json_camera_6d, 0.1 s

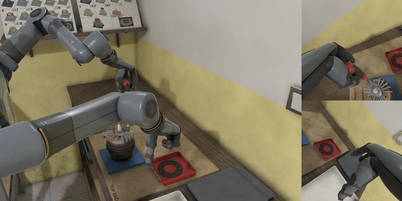R 35 151 736, 1 90 43, 68 -32 65, 71, tips 17 -13 122, 29 105 124, 6 43 74, -13 40 66. L -99 -52 1008, 1 91 42, -72 30 -63, 40, tips 17 -19 124, 26 -75 124, 6 -75 124, -13 -40 66. Base. Camera 738, -2 -90 -43
{"right": {"position": [0.035, 0.151, 0.736], "rotation": [-0.731, -0.289, 0.618, 0.682, -0.325, 0.655], "gripper": 0.071, "thumb": [0.017, -0.013, 0.122], "index": [0.029, 0.105, 0.124], "middle": [0.006, 0.043, 0.074], "ring": [-0.013, 0.040, 0.066]}, "left": {"position": [-0.099, -0.052, 1.008], "rotation": [0.695, 0.297, -0.655, -0.719, 0.299, -0.627], "gripper": 0.040, "thumb": [0.017, -0.019, 0.124], "index": [0.026, -0.075, 0.124], "middle": [0.006, -0.075, 0.124], "ring": [-0.013, -0.040, 0.066]}, "base": [0.000, 0.000, 0.000]}

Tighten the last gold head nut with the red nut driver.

{"right": {"position": [0.035, 0.152, 0.736], "rotation": [-0.731, -0.289, 0.618, 0.682, -0.324, 0.655], "gripper": 0.071, "thumb": [0.017, -0.013, 0.122], "index": [0.029, 0.105, 0.124], "middle": [0.006, 0.043, 0.075], "ring": [-0.013, 0.040, 0.066]}, "left": {"position": [-0.099, -0.052, 1.008], "rotation": [0.953, 0.123, -0.276, -0.302, 0.412, -0.860], "gripper": 0.036, "thumb": [0.017, -0.023, 0.124], "index": [0.026, -0.072, 0.124], "middle": [0.006, -0.072, 0.124], "ring": [-0.013, -0.040, 0.066]}, "base": [0.000, 0.000, 0.000]}
